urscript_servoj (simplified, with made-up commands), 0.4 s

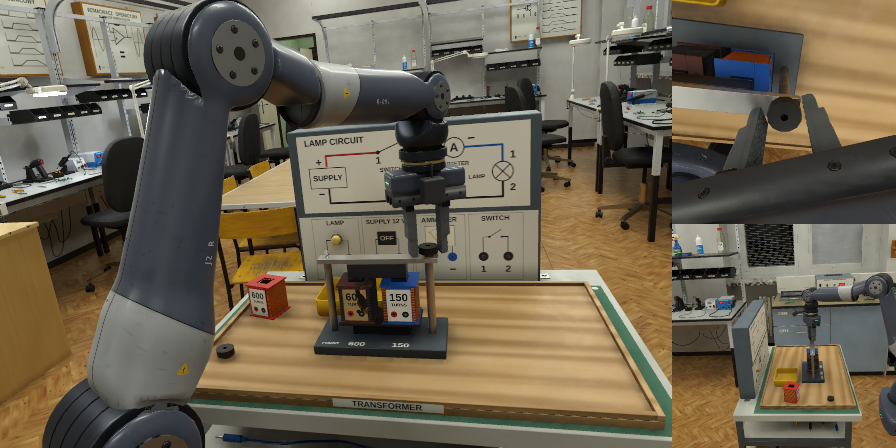R joints 23 30 66 0 84 126, 508 -189 1036, 0 0 -100, 52 -86 0, 36. Torso joints 440. Camera -216 -352 1294, 88 38 -27, 37 -92 -10
servoj([0.4008, 0.5195, 1.1592, 0.0011, 1.4629, 2.1962])
rq_move(172)
set_torso([0.440])

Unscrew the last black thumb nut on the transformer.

servoj([0.4010, 0.5146, 1.1649, 0.0018, 1.4549, 1.8390])
rq_move(201)
